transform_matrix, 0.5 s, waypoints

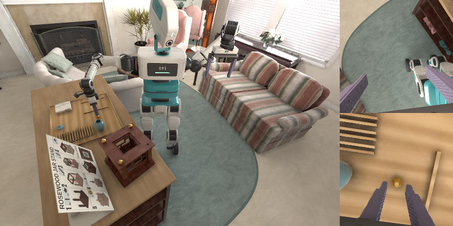R 169 -508 864, -1 0 -100, -91 -42 1, 40. L 298 324 1266, 0 0 -100, 0 -100 0, 128. Base. Camera 1126 -64 1716, -74 10 -67, 9 99 6
right matrix: 0.424 -0.906 -0.007 0.169 -0.906 -0.424 -0.001 -0.508 -0.002 0.007 -1.000 0.864; gripper: 0.040
left matrix: 1.000 0.000 0.000 0.298 0.000 -1.000 0.000 0.324 0.000 0.000 -1.000 1.266; gripper: 0.128
base: 0.000 0.000 0.000

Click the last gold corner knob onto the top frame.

right matrix: 0.431 -0.902 0.000 0.168 -0.902 -0.431 -0.005 -0.509 0.004 0.002 -1.000 0.823
left matrix: 1.000 0.000 0.000 0.299 0.000 -1.000 0.000 0.324 0.000 0.000 -1.000 1.266
base: 0.000 0.000 0.001
